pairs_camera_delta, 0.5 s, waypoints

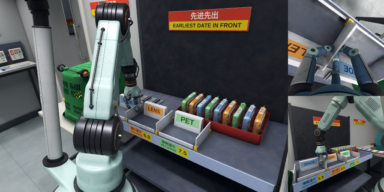R -53 76 1063, 10 90 42, -77 -20 60, 0, tips 0 -12 144, 5 3 145, -5 3 145. Base. Camera 556, -8 -90 -43

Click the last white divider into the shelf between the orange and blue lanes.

position x=+0 y=-2 z=-1 rotation rx=-0.1 ry=-0.1 rz=+0.1 grip=+1 thumb thumb_x=+0 thumb_y=+5 thumb_z=-2 index index_x=-7 index_y=-4 index_z=-5 middle middle_x=+8 middle_y=-4 middle_z=-5 | base forward=+1 left=+0 turn_left=+0.0
